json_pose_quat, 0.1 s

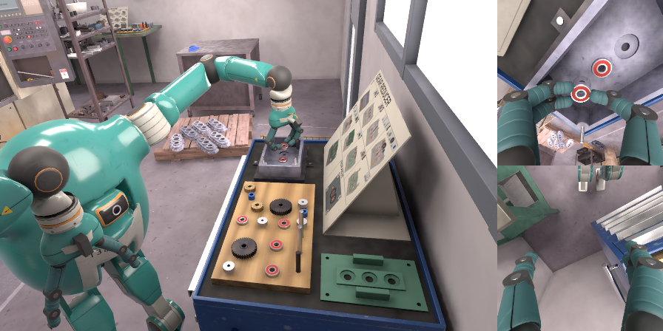R 367 -149 1073, 0 0 -100, 0 100 0, 126, tips 0 -75 146, 12 74 147, -12 74 147. L 326 536 1003, -2 11 -99, -38 -92 -9, 21, tips 0 21 130, 12 -16 130, -12 -17 131. Base. Camera 842 -281 1534, -54 66 -52, 80 59 -8
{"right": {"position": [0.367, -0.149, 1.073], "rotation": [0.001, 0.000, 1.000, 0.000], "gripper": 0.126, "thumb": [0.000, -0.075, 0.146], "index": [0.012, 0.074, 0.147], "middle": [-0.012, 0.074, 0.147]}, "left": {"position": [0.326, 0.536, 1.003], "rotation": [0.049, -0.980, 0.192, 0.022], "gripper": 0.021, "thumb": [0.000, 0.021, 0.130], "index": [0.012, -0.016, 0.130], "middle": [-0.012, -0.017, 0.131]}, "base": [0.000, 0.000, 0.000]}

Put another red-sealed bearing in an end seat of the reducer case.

{"left": {"position": [0.327, 0.536, 0.985], "rotation": [0.049, -0.980, 0.193, 0.022], "gripper": 0.006, "thumb": [0.000, 0.014, 0.127], "index": [0.012, -0.012, 0.128], "middle": [-0.012, -0.010, 0.128]}}
